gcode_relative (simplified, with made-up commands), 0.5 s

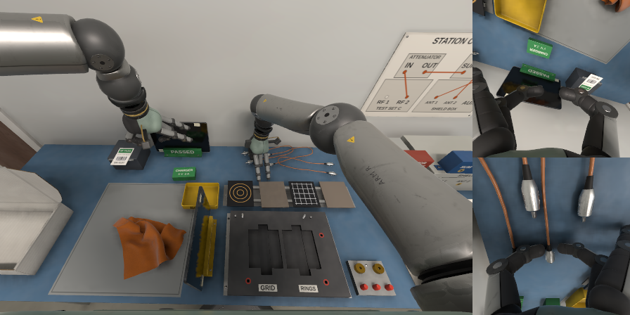R 668 -74 2, -8 13 -99, -95 -32 4, 18, tips 0 -19 129, 23 102 129, 0 17 131, -23 107 125. L 557 252 236, 24 7 -97, -28 96 0, 22, tips 0 21 129, 23 -103 129, 0 -19 131, -23 -103 129. Base. Head 0 49. Camera 134 2 649, 66 0 -75, 0 -100 0

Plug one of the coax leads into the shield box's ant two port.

T1 G91 G1 X0.0 Y-0.3 Z-2.7 A0.0 B0.0 C0.0 S18.0
T1 M100 (ring) 0.0 -1.3 1.7
T2 G91 G1 X0.0 Y0.0 Z0.0 A0.0 B0.0 C0.0 S22.3
